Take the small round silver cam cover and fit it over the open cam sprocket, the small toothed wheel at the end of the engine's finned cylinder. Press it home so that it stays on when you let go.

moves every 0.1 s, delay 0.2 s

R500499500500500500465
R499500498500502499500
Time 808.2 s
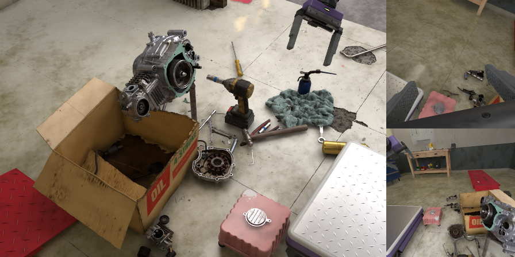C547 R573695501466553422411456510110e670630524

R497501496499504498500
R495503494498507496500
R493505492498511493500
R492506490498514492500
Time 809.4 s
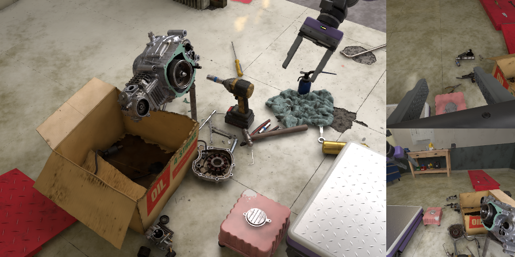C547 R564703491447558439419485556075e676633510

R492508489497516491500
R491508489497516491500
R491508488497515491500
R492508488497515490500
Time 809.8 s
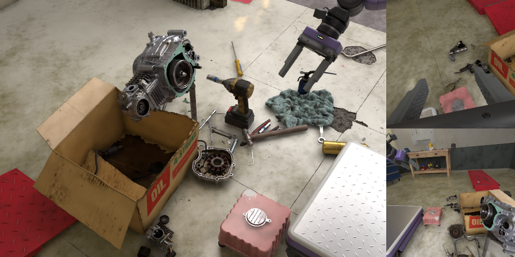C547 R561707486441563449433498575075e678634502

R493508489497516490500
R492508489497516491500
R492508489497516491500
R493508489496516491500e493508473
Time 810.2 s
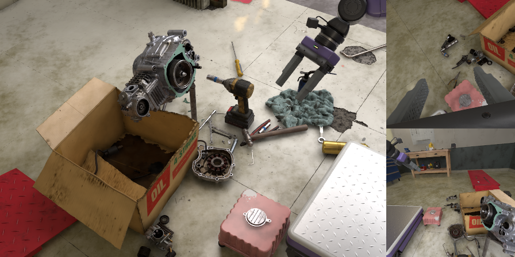C547 R557711481440569460454510588075e677638492

R493509489496515491500
R493509489497515490500
R493508489497516490500
R494508489497516491500e484508456
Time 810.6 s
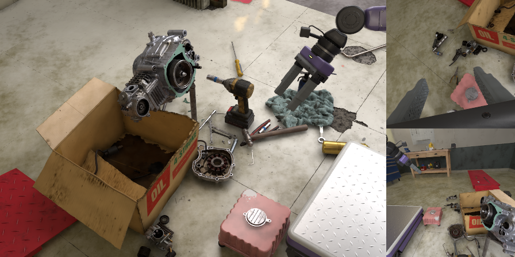C547 R553715476441575470478520595075e674642479

R493508489497515491500e479507448
R493508489497515491500e475504447
R494508488497515491500e473501449
R494508488497516491500e471499451
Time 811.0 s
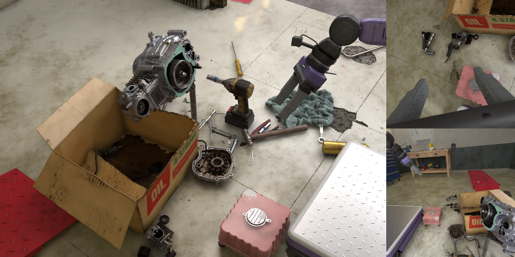C547 R550719472446582480504526596075e667645461

R494508489497516490500e468497453
R494508489496515491500e467495457
R494508489496514492500e468493462
R496506491498512493500e473492469
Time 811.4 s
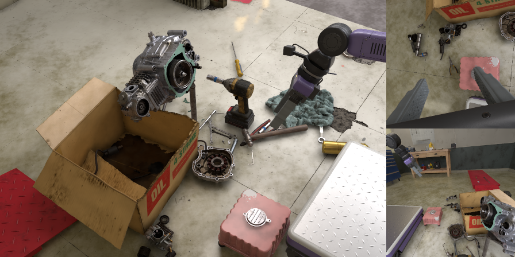C547 R548723466455588488531528591075e654645439

R497504493499509494500e479493477
R498502496499505497500e486496487
hold
hold
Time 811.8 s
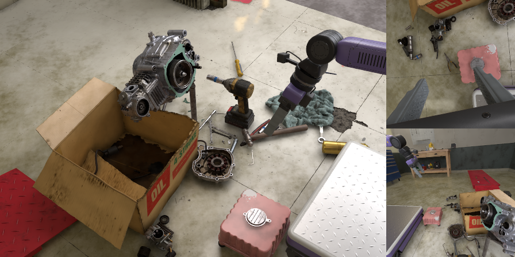C547 R546726463462592492548528583075e642642425

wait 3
R501498500
hold
hold
R500499501
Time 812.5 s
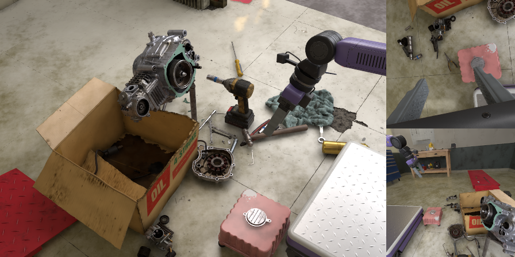C547 R546726463462592492548528583075e641641424

R500500501
R500502501e499504500
R500506500e499507500
R500509500e500511500
R500512500e500514500
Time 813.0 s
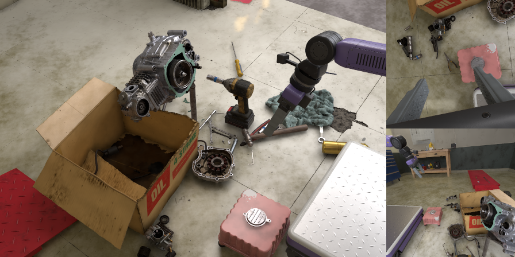C547 R546727463462592492548528583075e641642424

R500515500e500517500
R500518500e500519500
R501522500e499521500
R501524500e499522500
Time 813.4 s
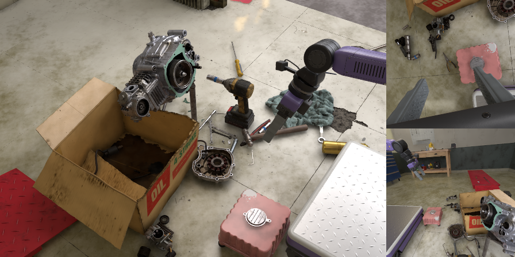C547 R546733463462592492548528583075e641648424

R500525500e499522501
R500522500e499521501
R501519500e500520500
R501518500e500520500
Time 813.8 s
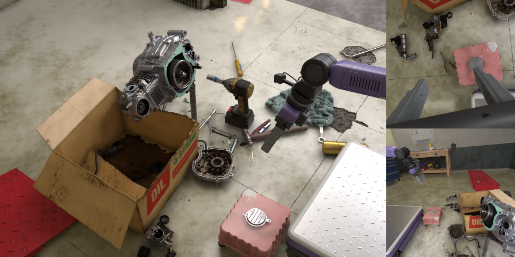C547 R546744463462592492548528583075e641657424

R500519500e500521500
R500520500e499521500
R500520501e499521500
R500519500e500521500
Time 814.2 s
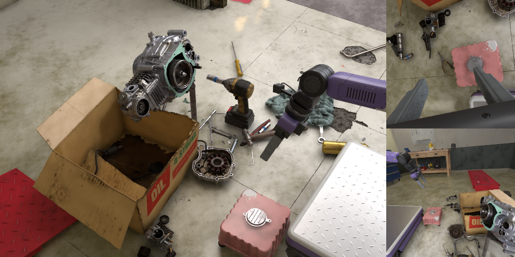C547 R546753463462592492548528583075e641666424

R500520500e500521500
R501521500e500521500
R501520500e500521500
R500520500e500521501
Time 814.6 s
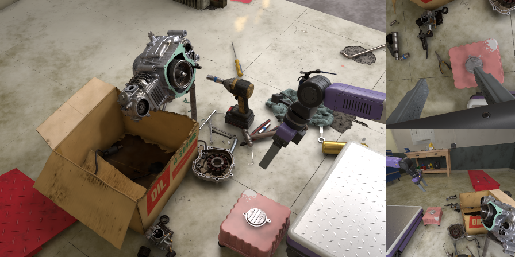C547 R546762463462592492548528583075e641675424

R500519500e499521501
R500519500e500521500
R500520500e500521500
R500520500e499521500
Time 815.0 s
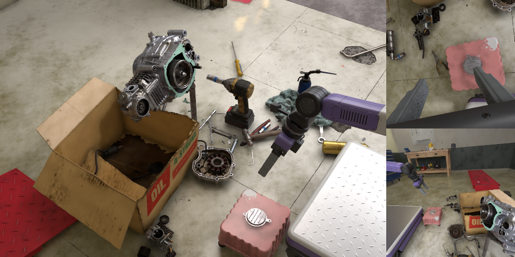C547 R546771463462592492548528583075e641685424

R500519501e500521500
R500520500e500521500
R501520500e500521500
R501520500e500521500
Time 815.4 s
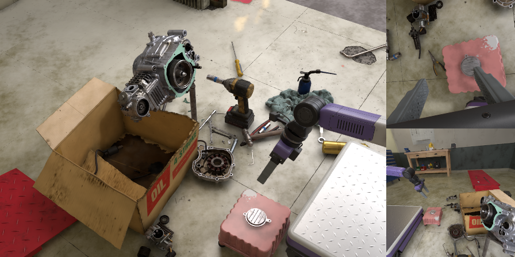C547 R546781463462592492548528583075e641694424

R500520500e499521500
R500519500e499521500
R500519501e500521500
R500520500e500521501
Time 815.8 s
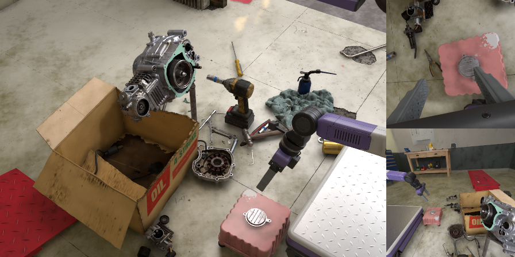C547 R546790463462592492548528583075e641703424

R500520500e500521501
R500520500e500521500
R500521500e499521500
R500519500e500520500
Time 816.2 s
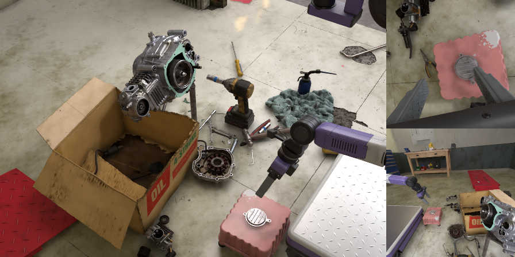C547 R546799463462592492548528583075e641712424

R500518500e500520500
R501519500e500520500
R501520500e500520500
R500519500e499520500
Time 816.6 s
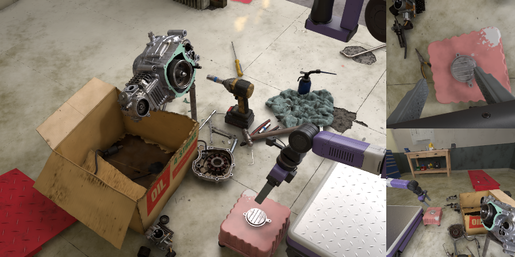C547 R546808463462592492548528583075e641721424

R500518500e499520500
R500516500e500520500
R500513500e501519499
R500509500e500514499
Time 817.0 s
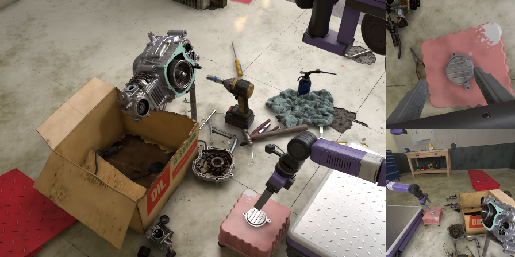C547 R546817463462592492548528583075e641730424

R500506500e500508500
Re500504501
hold
hold
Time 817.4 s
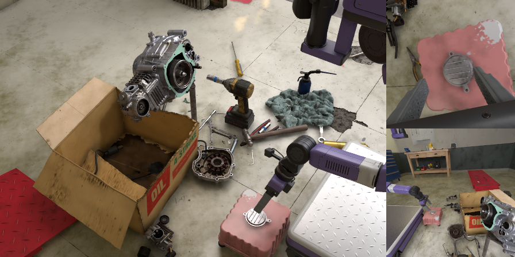C547 R546820463462592492548528583075e641736424

R500501500
R498505500500500498500e491501498
R496508500501500495500e482502495
R495511499502500491500e473501491
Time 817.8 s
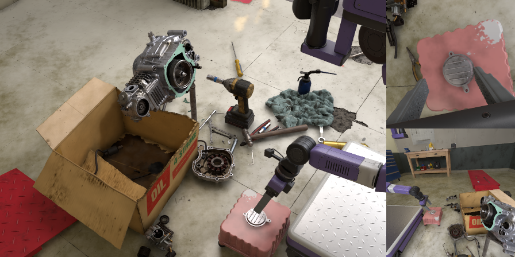C547 R546821463462592492548527583075e641737424

R496512498503500488500e464500488
R496514499503500486500e457498487
R497515499503500484500e453496488
R498516500504501484500e452494489
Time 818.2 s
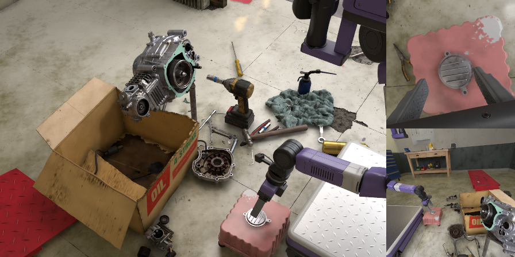C547 R544826462476597495552517584075e630737420

R498516500504501486500e454492491
R499517500502500491500e464492494
R500517500501500496500e475494496
R500513500500500499500e484495497
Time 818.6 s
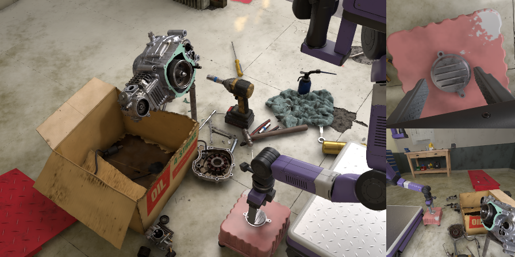C547 R542834462498600500554501584075e609734416

R499507500e490496497
R500502500e496497498
hold
hold
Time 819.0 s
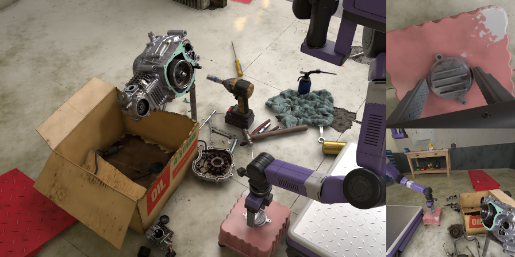C547 R542839462500600500554500584075e601732414

R500499500500500500460
R500499500500500500460
R500499500500500500460
R501500500500500500460
R500500500500500500490
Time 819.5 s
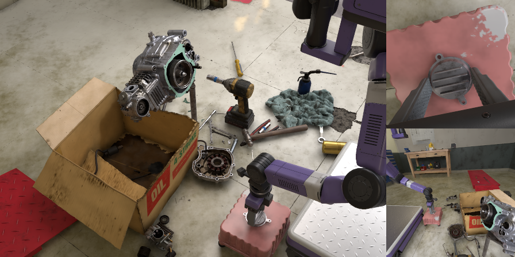C547 R542839462500600500554500584056e601732414

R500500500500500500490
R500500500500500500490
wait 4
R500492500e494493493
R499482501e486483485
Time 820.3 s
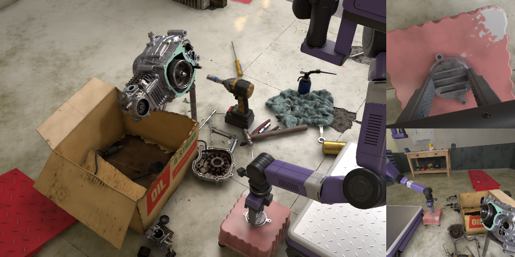C547 R542839462500600500554499584054e601732414

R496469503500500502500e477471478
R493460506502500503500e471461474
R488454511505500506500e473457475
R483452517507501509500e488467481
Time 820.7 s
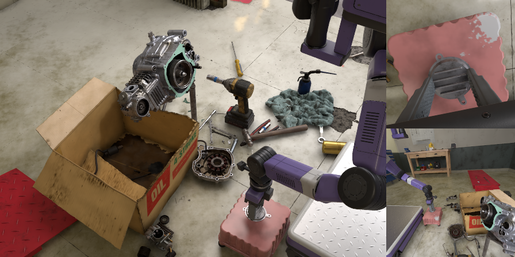C547 R541829463498600500554501584054e595725408

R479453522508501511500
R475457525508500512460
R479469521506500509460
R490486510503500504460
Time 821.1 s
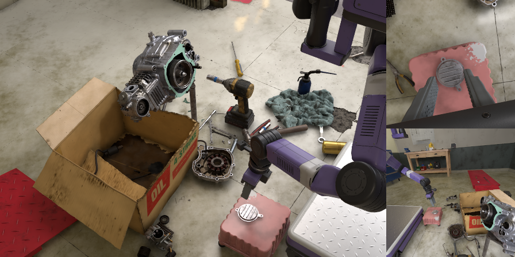C547 R533809471485598511555500584044e589711400

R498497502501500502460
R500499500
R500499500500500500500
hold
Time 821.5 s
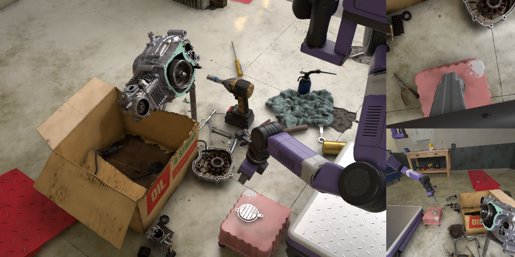C547 R529804475478597515555500584000e590710399

hold
R506501495499500500540
R513504490497499501540
R517516486493498502540
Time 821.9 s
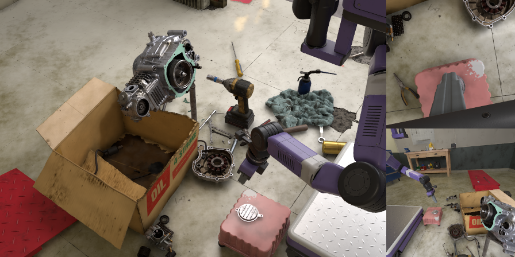C547 R530804475479597515555499584000e590710399

R517528485490497502540
R512537488490497502529
R507539492492497502500e507526517
R504532497495498501500
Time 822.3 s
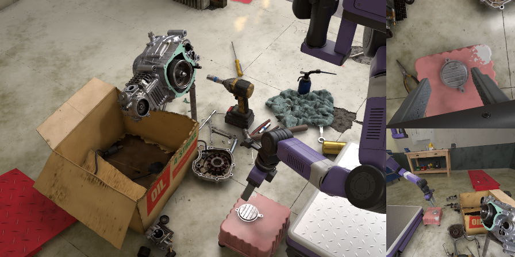C547 R536813469476597503552510585075e595713400

R502522499
R501511500499500501500
hold
R500499500
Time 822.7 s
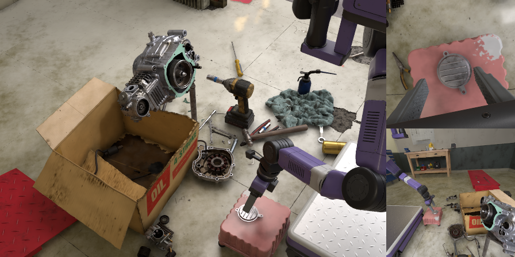C547 R538826467475597497550516585075e597722406

R500499500
R500500500500500499500
R499503500500500498500
R497506499501500496500
R497509499501500492500
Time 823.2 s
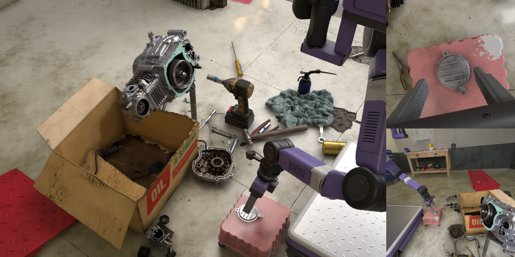C547 R538826467475597496550516585075e597722406

R497511499501500489500
R498512500502500487500
R498513501503500487500e468494508
R498514501502500491500e469492508
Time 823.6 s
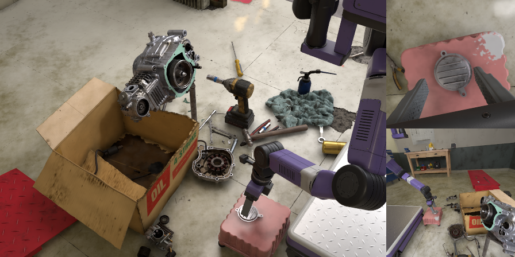C547 R536831467485599497551510585075e590722408

R499514500501500495500
R500510499
R500505500
hold
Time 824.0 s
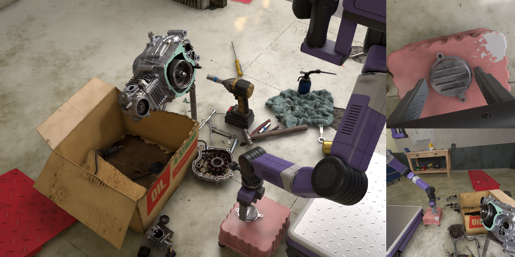C547 R536837467500600500552500586075e579720412

hold
R500499500500501500460
R500499500500500500460
R500499500500500500460
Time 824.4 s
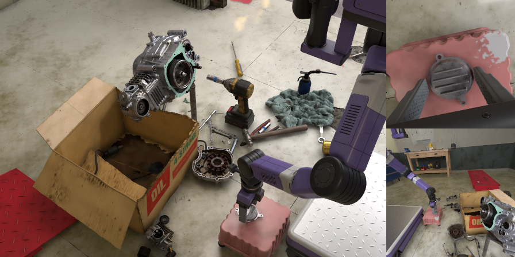C547 R536839467500600501552499585075e579721412

R501499500500500500460
R501499500499500500460
R500499500500500500490
R500499500500500500490
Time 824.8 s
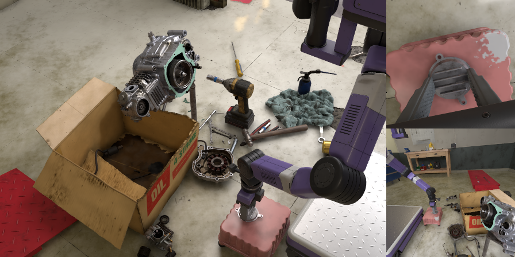C547 R536839467500600500552500585054e578721412

R500499499500500500490
hold
R500499500
hold
hold
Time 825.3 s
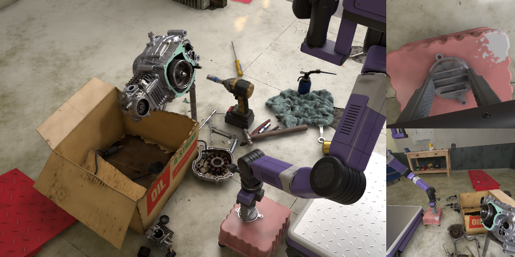C547 R536839467500600500552500585054e578721412

hold
R500493500
R500485501
R499475501501500502500
R498468502503500505500
R496463502505500507500
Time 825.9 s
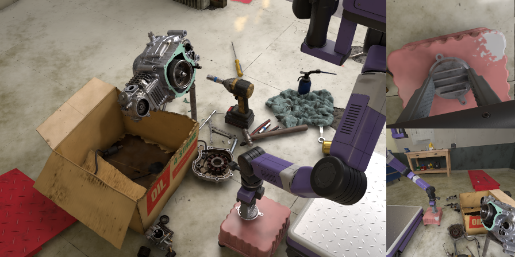C547 R536835467500600501552500585054e578720411

R495463504506501508500
R496468504504501506500
R497476503502500504500
R498487502
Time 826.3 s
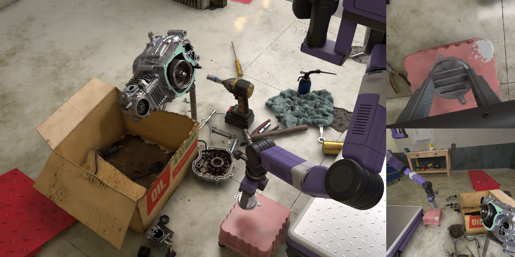C547 R534819468489599508553499585054e584712403

R499496501501500501500
hold
R500499500
R500498500
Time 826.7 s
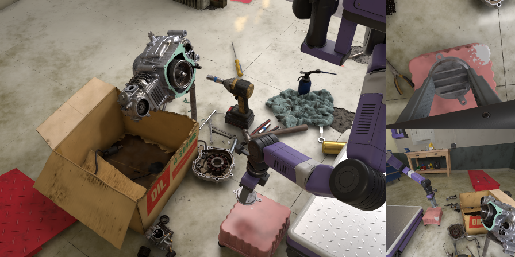C547 R533815469487599509553499585054e586710400

R497492503e500501500
R494484506500500501500
R488475512502500503500
R483469517504500505500
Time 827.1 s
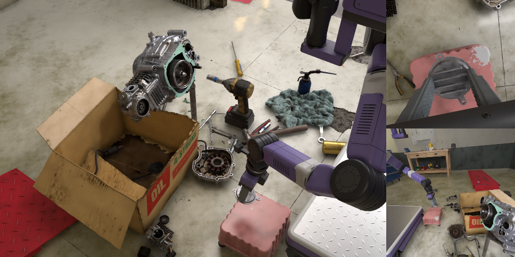C547 R532813470486599510553499585054e586710400

R477465523506501508500
R472464528507501512500
R469466531508500513500e500508505
R468469533508500513500e499512508
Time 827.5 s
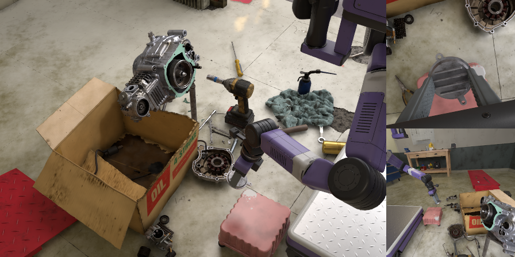C547 R524800478477596516554498584054e584707399

R466472535508501513500e495514511
R465475536508501513500e493516514
R464478537508501513500e493519517
R463481537508500513500e493521520
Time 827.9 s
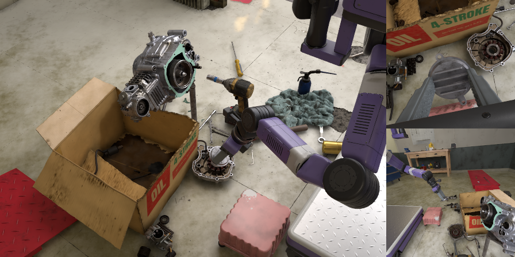C547 R509787493460587527554499584054e582711403

R463484537509500513500e492522522
R462487537508501513500e493524525
R462489538508501513500
R461492538508500513500
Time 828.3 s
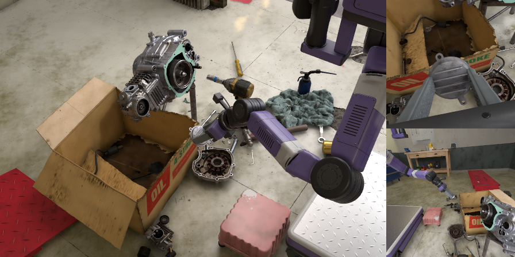C547 R493779509445575538555498583054e578720411

R461496537509500513500
R460499536509501514500e496526536
R460502535508501513500e496526540
R461506533507500512500
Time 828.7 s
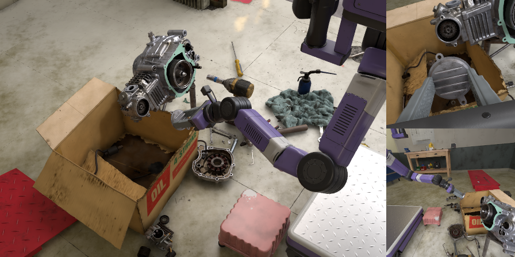C547 R476777526433558547557498582054e573729424

R464510530506500510500
R469512526504500507500
R476510519
R484508512
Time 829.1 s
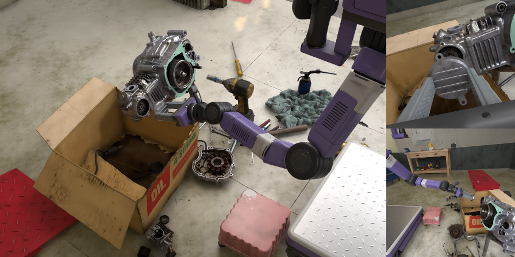C547 R459780540426542553558499582054e569738442

R491504505
hold
R500499500
hold
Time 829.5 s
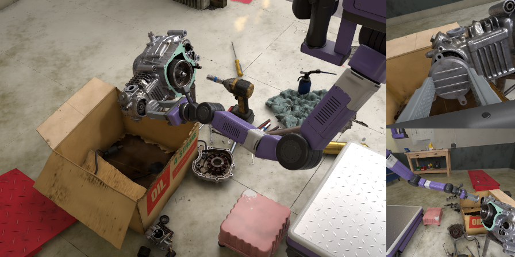C547 R453783544425540553557499582054e564738450

R500499501
R496501503
R492503506
R491503506
R491503506500500501500
R490503507
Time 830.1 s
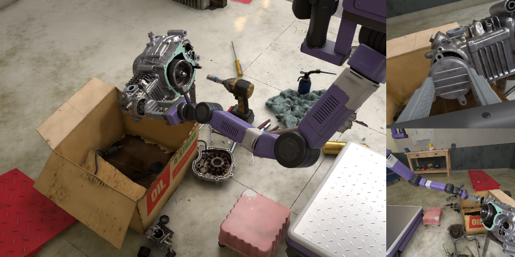C547 R451784546425541553557499582054e562738452

R490503507
R492502506
R494501504
R495500503
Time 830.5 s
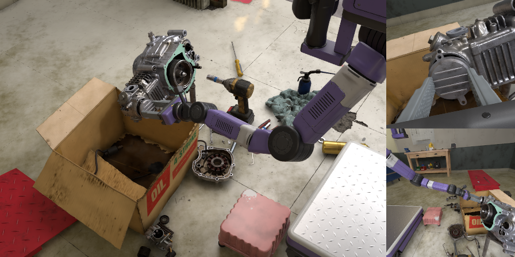C547 R447786549425540553557499582054e559737457

R496500503
R497497503500500501500
R497495502
R497497501502499504500
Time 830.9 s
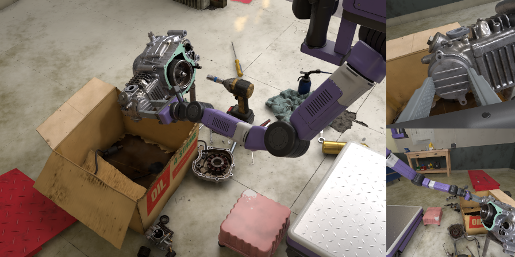C547 R444787550425540553557499582054e557736460

R499500502504500505500
R499501502
R498501502501500501500
R497502503
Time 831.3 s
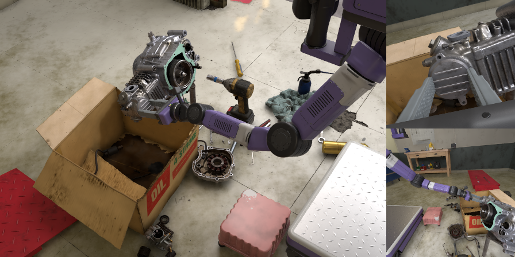C547 R444787550423534554557500582054e560739463

R496502504
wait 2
R495502504
R494502505
hold
